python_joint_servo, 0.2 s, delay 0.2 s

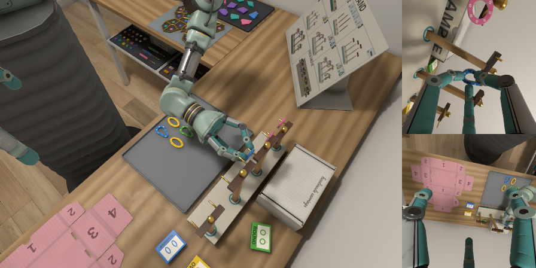R joints 106 10 -84 92 -116 122 132, 452 22 436, 0 0 -100, 0 100 0, 142, tips 0 -82 147, 71 41 147, -71 41 147. L joints 39 55 -89 101 -15 -90 27, 552 403 146, 93 34 -12, -23 82 52, 23, tips 0 19 146, 16 -10 145, -18 -10 146. Torso joints 497. Base. Camera 742 191 690, -46 23 -86, 50 87 -3
right.servo_j([1.851, 0.169, -1.460, 1.601, -2.021, 2.124, 2.307])
right.gripper.move(0.142)
right.move_thumb(0.000, -0.082, 0.147)
right.move_index(0.071, 0.041, 0.147)
right.move_middle(-0.071, 0.041, 0.147)
left.servo_j([0.678, 0.962, -1.546, 1.754, -0.269, -1.570, 0.465])
left.gripper.move(0.023)
left.move_thumb(0.000, 0.019, 0.146)
left.move_index(0.016, -0.010, 0.145)
left.move_middle(-0.018, -0.010, 0.146)
torso.move(0.497)
base.move(0.000, 0.000, 0.000)

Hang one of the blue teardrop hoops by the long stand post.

right.servo_j([1.851, 0.169, -1.461, 1.600, -2.021, 2.124, 2.306])
left.servo_j([0.678, 0.963, -1.546, 1.753, -0.269, -1.569, 0.465])
left.gripper.move(0.028)
left.move_thumb(0.000, 0.023, 0.147)
left.move_index(0.018, -0.011, 0.145)
left.move_middle(-0.020, -0.011, 0.146)
